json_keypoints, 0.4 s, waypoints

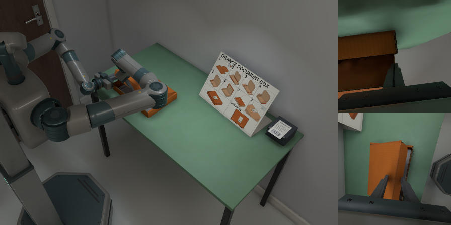R 629 -35 945, 33 0 -95, -95 0 -33, 46. L 677 147 894, 99 0 -17, -1 100 -3, 2. Base. Camera -211 -1143 2223, 48 48 -74, 71 -70 1
{"right": {"points": [589.8, -35.3, 1058.7, 660.1, -35.4, 956.0, 597.7, -35.0, 934.5]}, "left": {"points": [558.6, 147.3, 913.9, 676.8, 158.6, 893.7, 677.0, 136.4, 894.3]}, "base": [0.0, 0.0, 0.000]}

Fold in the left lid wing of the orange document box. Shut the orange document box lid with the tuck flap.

{"right": {"points": [590.0, -34.5, 1058.8, 660.6, -35.1, 956.3, 598.3, -34.3, 934.7]}, "left": {"points": [491.1, 147.6, 920.3, 609.0, 171.8, 898.3, 609.4, 124.6, 899.7]}, "base": [0.0, 0.2, 0.000]}
